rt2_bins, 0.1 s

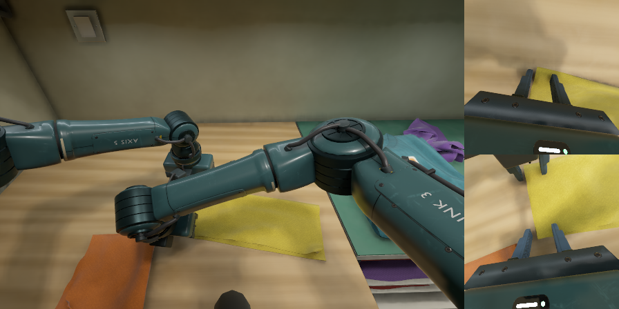R 408 119 816, 43 -9 -90, -14 -99 4, 40. L 524 99 814, 7 -4 -100, -14 -99 3, 36. Base. Head 0 40. Camera 113 0 1284, 77 0 -64, 0 -100 0

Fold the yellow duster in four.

0 128 127 128 128 128 128 183 128 128 128 128 128 128 182 128 128 128 128 128
